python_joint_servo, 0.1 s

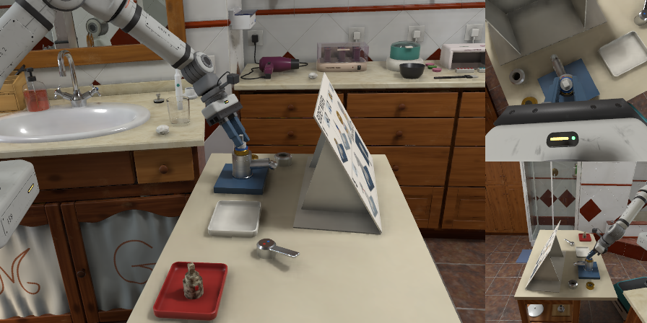R joints -21 43 89 -49 40 -85, 721 136 124, 44 -35 -82, -62 -78 0, 23. Torso joints 487. Camera 589 -966 533, 11 91 -39, 99 -14 -4
arm.servo_j([-0.366, 0.748, 1.548, -0.856, 0.704, -1.476])
arm.gripper.move(0.023)
torso.move(0.487)

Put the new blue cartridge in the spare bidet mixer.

arm.servo_j([-0.366, 0.748, 1.550, -0.859, 0.702, -1.473])
arm.gripper.move(0.043)
